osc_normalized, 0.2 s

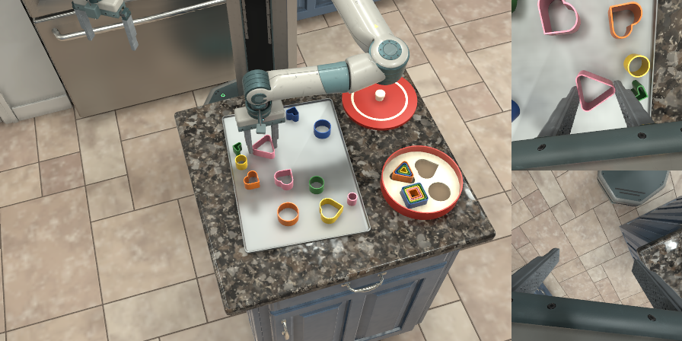R 469 -230 235, 0 0 -100, 0 100 0, 128. L 559 242 33, 0 0 -100, 52 -85 0, 60. Base. Camera 1483 633 1481, -49 -22 -84, -33 94 -6

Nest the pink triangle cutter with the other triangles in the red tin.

[0.000, 0.000, 0.000, 0.000, 0.000, 0.000, -1.00, 0.007, 0.002, -0.002, 0.000, 0.000, 0.000, 0.15, 0.000, 0.000, 0.000]
